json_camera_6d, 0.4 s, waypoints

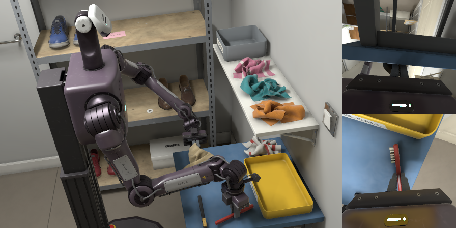R 241 371 1504, 10 82 56, 44 47 -76, 10. L 122 168 1829, 10 56 -82, 99 -12 3, 2. Base. Camera 1207, -9 -82 -57
{"right": {"position": [0.241, 0.371, 1.504], "rotation": [0.891, -0.326, 0.316, 0.443, 0.471, -0.763], "gripper": 0.010}, "left": {"position": [0.122, 0.168, 1.829], "rotation": [0.080, 0.816, 0.572, 0.992, -0.121, 0.033], "gripper": 0.002}, "base": [0.000, 0.000, 0.000]}

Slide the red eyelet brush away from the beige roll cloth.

{"right": {"position": [0.239, 0.383, 1.488], "rotation": [0.968, -0.208, 0.138, 0.231, 0.532, -0.815], "gripper": 0.008}, "left": {"position": [0.122, 0.168, 1.830], "rotation": [0.079, 0.820, 0.567, 0.992, -0.121, 0.037], "gripper": 0.003}, "base": [0.000, -0.001, 0.000]}
